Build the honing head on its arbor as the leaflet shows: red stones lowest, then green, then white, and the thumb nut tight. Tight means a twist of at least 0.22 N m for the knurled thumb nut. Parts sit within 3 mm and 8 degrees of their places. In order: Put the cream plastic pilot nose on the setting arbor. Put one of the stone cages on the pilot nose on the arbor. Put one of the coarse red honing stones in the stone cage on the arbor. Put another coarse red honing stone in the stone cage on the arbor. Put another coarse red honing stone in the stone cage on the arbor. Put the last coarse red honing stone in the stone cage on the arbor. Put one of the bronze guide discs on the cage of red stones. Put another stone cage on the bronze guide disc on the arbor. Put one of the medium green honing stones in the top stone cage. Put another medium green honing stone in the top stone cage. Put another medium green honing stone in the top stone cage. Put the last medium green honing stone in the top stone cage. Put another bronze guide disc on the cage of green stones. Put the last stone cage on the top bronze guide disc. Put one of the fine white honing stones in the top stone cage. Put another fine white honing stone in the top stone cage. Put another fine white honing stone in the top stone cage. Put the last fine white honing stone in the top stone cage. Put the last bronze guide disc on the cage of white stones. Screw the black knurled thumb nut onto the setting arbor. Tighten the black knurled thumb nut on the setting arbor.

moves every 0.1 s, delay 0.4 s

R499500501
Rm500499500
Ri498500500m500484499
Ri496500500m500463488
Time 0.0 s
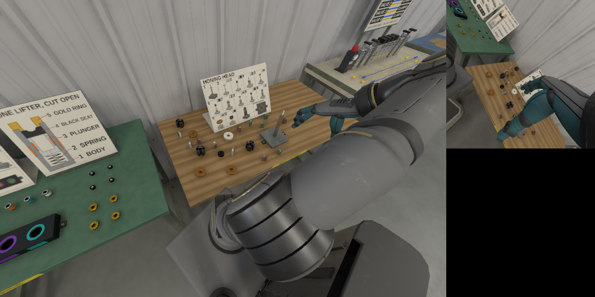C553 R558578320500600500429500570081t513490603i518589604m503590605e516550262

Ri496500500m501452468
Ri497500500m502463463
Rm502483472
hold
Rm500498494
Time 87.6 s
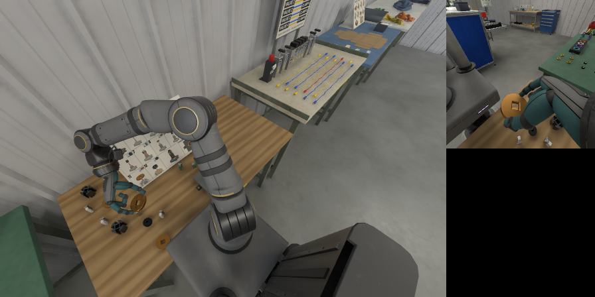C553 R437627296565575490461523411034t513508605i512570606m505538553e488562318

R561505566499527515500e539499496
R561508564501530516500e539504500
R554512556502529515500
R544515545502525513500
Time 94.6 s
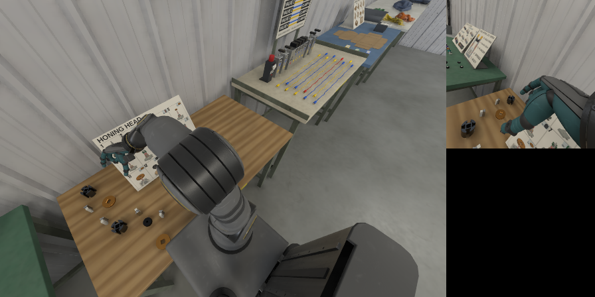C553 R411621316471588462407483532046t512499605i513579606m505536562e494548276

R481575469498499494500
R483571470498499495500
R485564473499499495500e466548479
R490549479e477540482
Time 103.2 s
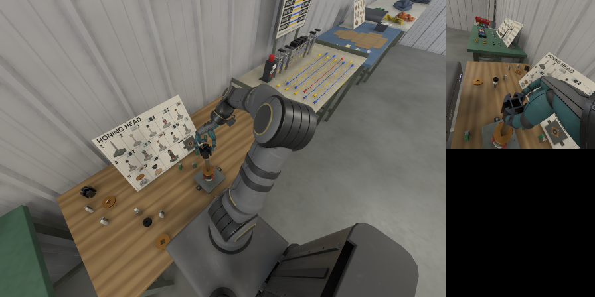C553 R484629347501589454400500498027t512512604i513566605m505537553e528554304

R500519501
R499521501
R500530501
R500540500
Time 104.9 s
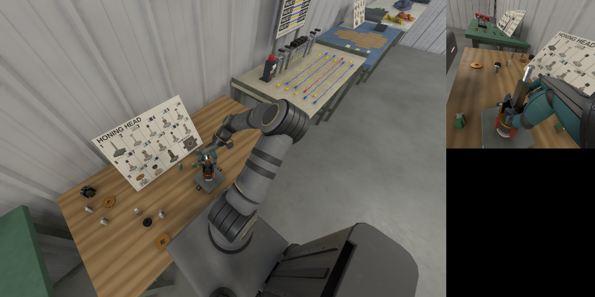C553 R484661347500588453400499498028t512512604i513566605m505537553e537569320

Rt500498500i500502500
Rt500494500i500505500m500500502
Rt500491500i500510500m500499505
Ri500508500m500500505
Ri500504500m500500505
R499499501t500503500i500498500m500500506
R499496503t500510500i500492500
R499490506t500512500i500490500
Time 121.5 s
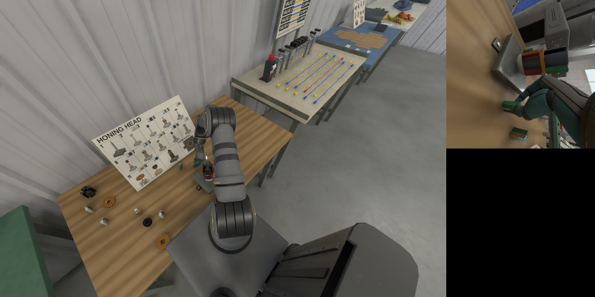C553 R466682364455588486530500404000t513531604i514549605m506537557e499588341

R532442489504475505500
R542453484505472506500
R549465481504473506500
R549473480503477505500
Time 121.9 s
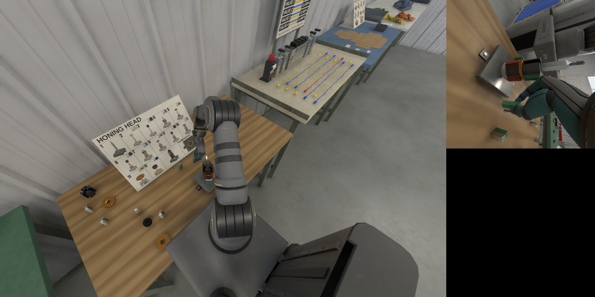C553 R469666363455588484539503408000t513531604i514549605m506537555e501578336

R538484482501485503500
R523494485
R509503489
R501507493
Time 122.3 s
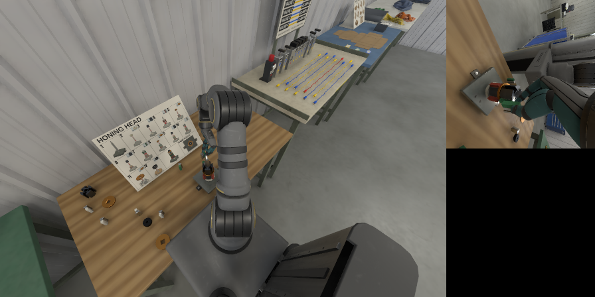C553 R483650357455586476564513425000t513531604i514549605m506537554e505564325

hold
hold
hold
hold
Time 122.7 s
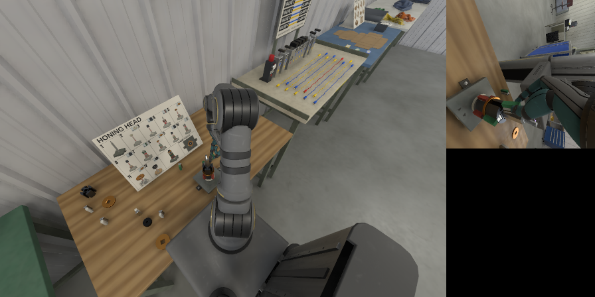C553 R491648352456585472571514431000t513531604i514549605m506537554e508559319

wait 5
R498502500500499499500
R497504500500499498500
R498505500
R499504500
R502502499500500499500
R502501498
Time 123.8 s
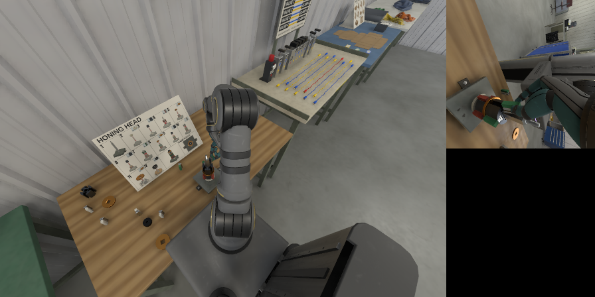C553 R491649351456585472571514431000t513531604i514549605m506537554e508559319

R501501499498500497500
R499502501495500495500
R496503504493500493500
R495504506492500492500
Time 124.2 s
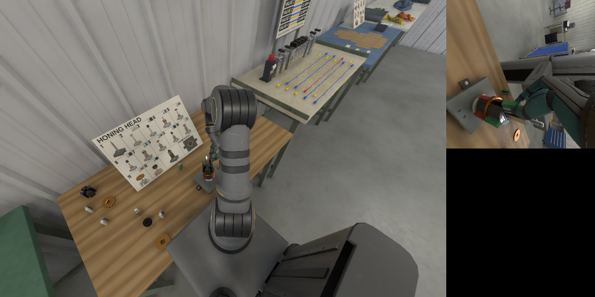C553 R490651351458586472572513432000t513531604i514549605m506537554e507560320

R495503504
R497502502497499497500
hold
hold
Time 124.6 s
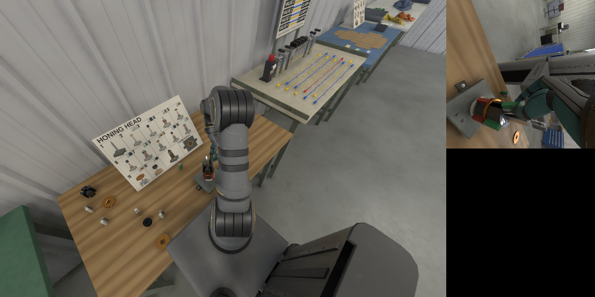C553 R490651351462587468572506431000t513531604i514549605m506537554e506562322

R500505500500500499500e503503503
R500511500501499498500
R500517500501498497500
R499519501501498497500
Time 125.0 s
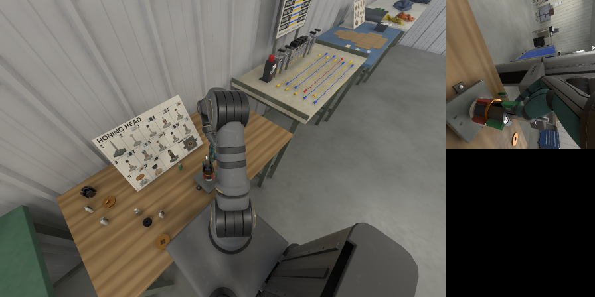C553 R489652352467587463573499432000t513531604i514549605m506537554e504565326

R500517501
R500512500500499499500
R499510498500499499500
R498509497
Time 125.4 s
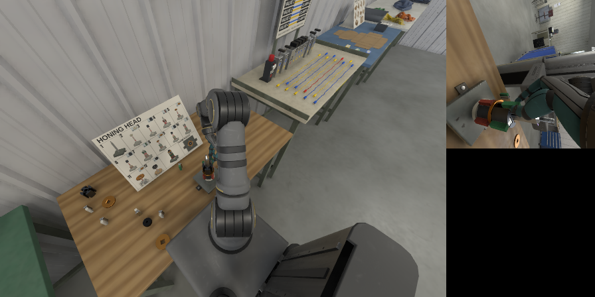C553 R489655352469588463574498432000t513531604i514549605m506537554e505566327

hold
hold
hold
R499498499t500506498i500495498
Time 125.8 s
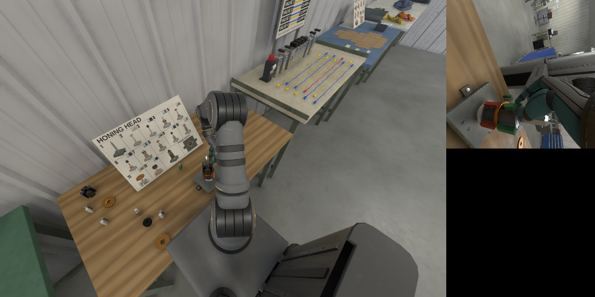C553 R490658353471588463574497433000t508532604i514550605m506537554e504568329

R500494500t499505498
Rt499504499i500497499m500500501
Rm500500502
hold
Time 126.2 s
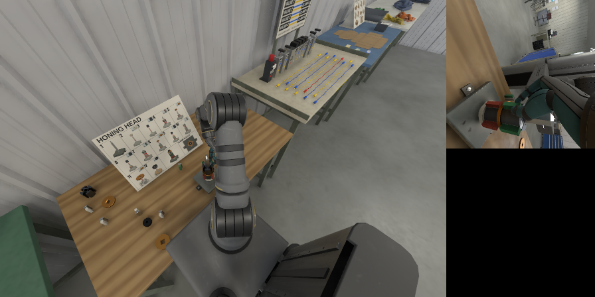C553 R489660352471588463575496434000t512531604i514549605m506537554e504568329

Rt500504499m500500502
hold
Rt500503499m500500502
Ri501497500
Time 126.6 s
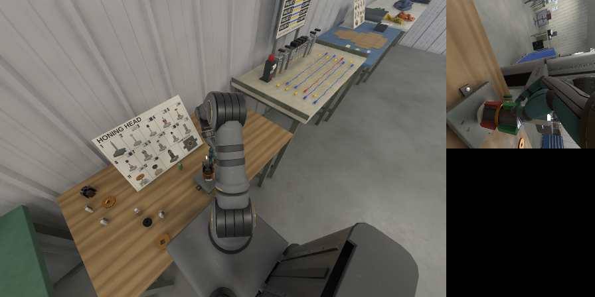C553 R489659352472589463575496434001t512530605i513549605m506537555e503568329

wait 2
R500501501499499501500
R500503502498498502500i500498499m500500501
R501504502497496503500
R501504503497496503500
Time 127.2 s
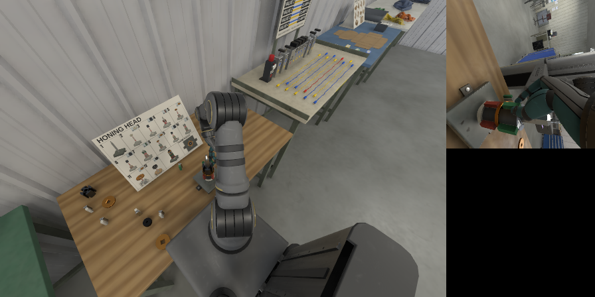C553 R489659352472589463575496434001t512530605i514549606m506537558e503568329

R501503502
hold
hold
hold
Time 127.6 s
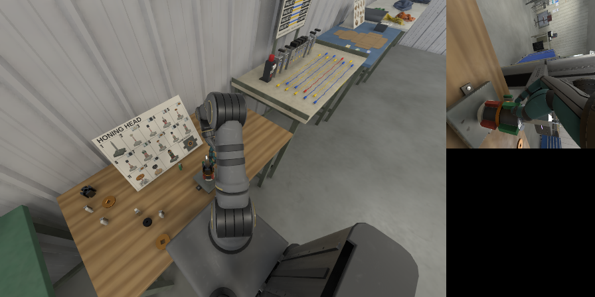C553 R489660352471587461576496435001t511530604i514550606m506537558e504569330

Rt500501500i500499500
R500501501t501500500i501500500
Rt500499500i500501500
R500500500t500498500i500502500
Rt500497500i499502500
R500498500t500497500i499503500
R501495502t501491500i500508500m500500501
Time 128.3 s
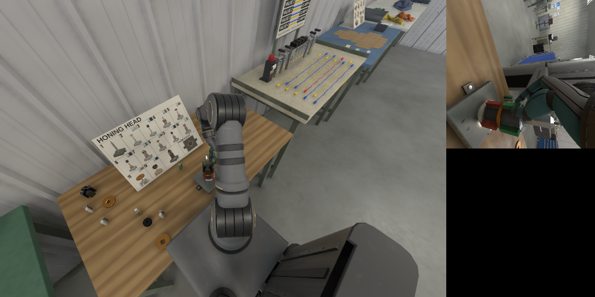C553 R490661353470586459578497437002t511530605i514550606m506537559e504570331

R502490504i500507500m500500502
R501482509501498499500
R496476513504495497500t501497500m499500502
R479476518510488494500m499500502
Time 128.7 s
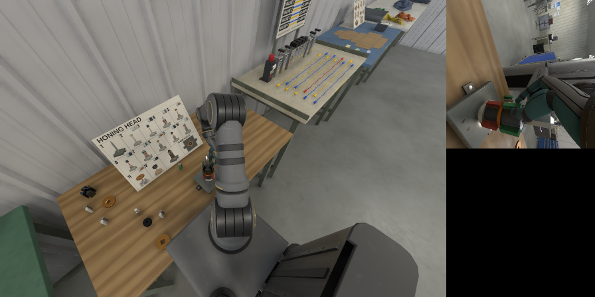C553 R490661353470586459578497437005t511527605i513553606m506537559e504570331

R460479520515482491500
R444485520519478490500i499500500e467499492
R439489518521477490500e465502493
R448493513519480492500e471503493
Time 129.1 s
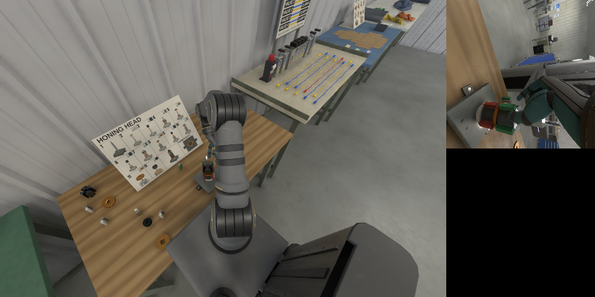C553 R490656355472587459579497439016t512520605i513559606m506537561e503568329

R461496509514485495500
R479498505508492498500
hold
R499499501
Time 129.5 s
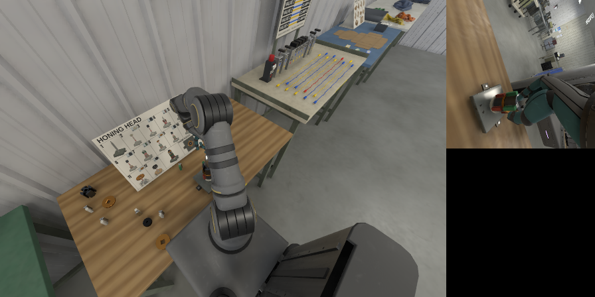C553 R475650363490596474591498458017t513519605i513560606m505537562e493568326

hold
hold
hold
hold
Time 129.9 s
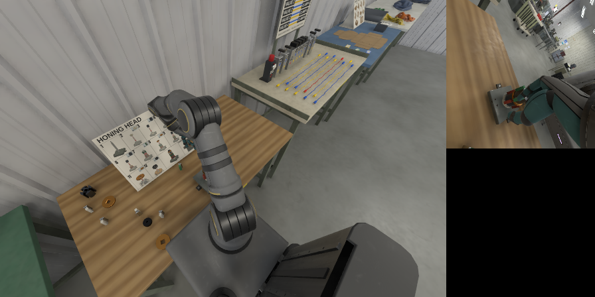C553 R465649365497599485596498471017t513519605i513560606m505537562e487568325

R501500500
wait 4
B495506500
B485517500
B474530500
R500498496 B467539500
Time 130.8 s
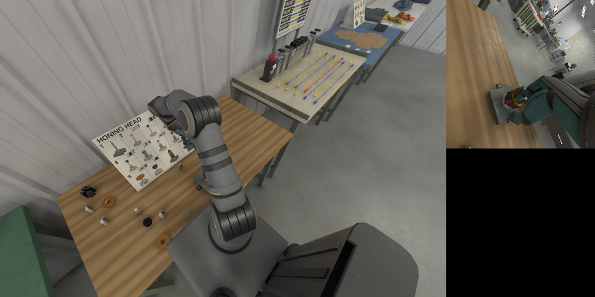C553 R465649365497599485596499471017t513519605i513560606m505537562e487568325

B463544500
B462545500
B465542500
B472534500
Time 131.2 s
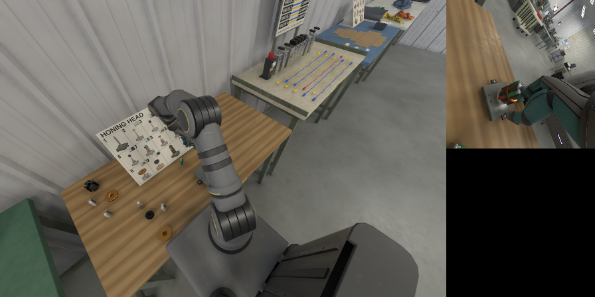C553 R465649365497599485596498471017t513519605i513560606m505537562e488568327

B481522500
hold
hold
hold
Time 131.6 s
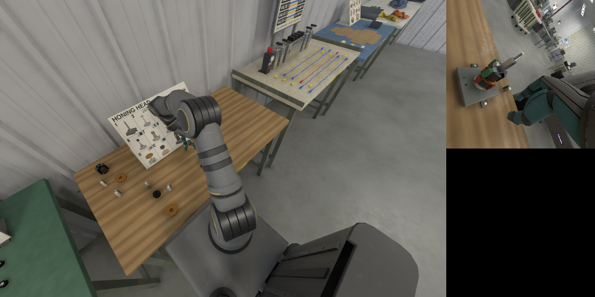C553 R465649366497599486596499471017t513519605i513560606m505537562e488568328

hold
hold
hold
hold
